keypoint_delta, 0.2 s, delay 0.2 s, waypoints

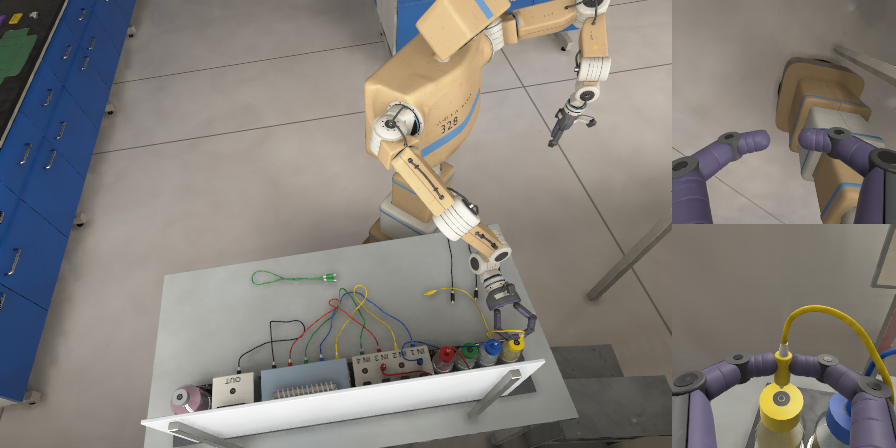R 402 1149 367, 27 14 -95, -96 0 -27, 6, tips 0 -12 129, 0 10 129. L 675 1141 1083, -12 99 6, -44 0 -90, 21, tips 0 19 130, 0 -19 131. Base. Camera 1312, -7 83 56, 100 9 0

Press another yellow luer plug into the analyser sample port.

R499502498495502499506502502t500519487i500471478 L500500500498500495502500504t500500500i500500500 B500500500
